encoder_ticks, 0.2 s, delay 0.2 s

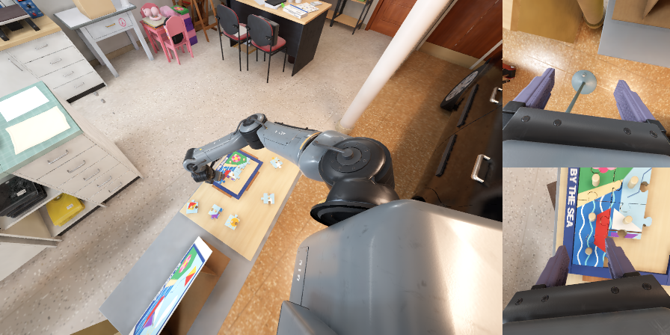R joints 53 38 -84 65 -73 -42 26, 477 -403 61, 1 -43 -90, -100 -1 0, 58. L joints -27 -7 25 138 38 -97 102, 244 422 212, 23 12 -96, -25 -95 -18, 94. Torso joints 647. Base. Head -73 61. Camera 179 -62 902, 14 -46 -88, -96 -29 0
2650,2480,1098,2787,1220,1574,2340,58,1745,1964,2336,3620,2481,944,3205,94,647,0,0,2048,1217,2747

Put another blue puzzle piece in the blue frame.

2682,2394,1105,2782,1148,1545,2374,58,1744,1964,2336,3620,2481,944,3206,94,647,0,0,2048,1217,2747
